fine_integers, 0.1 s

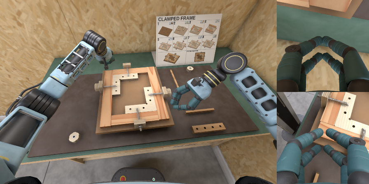R 369 -156 135, -26 65 -72, 90 44 7, 3, tips 19 -7 131, 19 13 131, -19 9 131, -19 -11 131. L 701 182 109, 58 4 -82, -23 97 -11, 0, tips 19 5 132, 19 -8 132, -19 -7 132, -19 6 131. Base. Head 0 52. Camera 130 -2 529, 61 0 -79, 0 -100 0
36880,-15575,13526,-12722,-21031,-5962,329,1878,-656,13113,1857,1293,13059,-1857,858,13092,-1857,-1148,13083,70149,18237,10948,-3375,25024,-496,0,1883,528,13181,1857,-787,13170,-1857,-741,13174,-1857,625,13143,0,0,0,-7,9071

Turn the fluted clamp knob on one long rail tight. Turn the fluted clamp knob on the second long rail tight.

34270,-14788,12665,-9191,-24770,-5138,433,1877,-454,13110,1857,1636,13058,-1857,358,13093,-1857,-748,13083,70232,18235,10771,-3338,25045,-209,28,1883,128,12981,1857,-244,12896,-1857,-344,12956,-1857,113,12973,-6,-14,-2,8,9078
